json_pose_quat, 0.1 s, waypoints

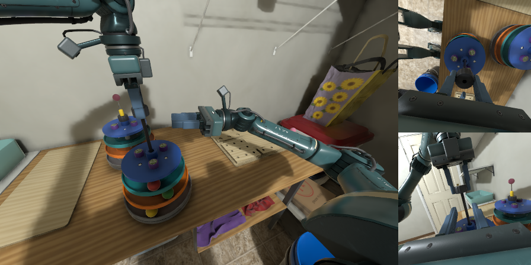R 448 -95 290, 18 98 9, 98 -18 0, 34. L 458 -10 331, 0 -1 -100, 100 -3 0, 39. Base. Camera 112 -33 463, 78 -31 -54, -37 -93 0
{"right": {"position": [0.448, -0.095, 0.290], "rotation": [0.472, -0.518, -0.434, -0.567], "gripper": 0.034}, "left": {"position": [0.458, -0.010, 0.331], "rotation": [0.005, 0.718, 0.696, -0.002], "gripper": 0.039}, "base": [0.000, 0.000, 0.000]}

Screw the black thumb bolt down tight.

{"right": {"position": [0.456, -0.120, 0.281], "rotation": [0.389, -0.606, -0.480, -0.501]}, "left": {"position": [0.458, -0.009, 0.278], "rotation": [0.006, 0.718, 0.696, -0.003], "gripper": 0.033}}
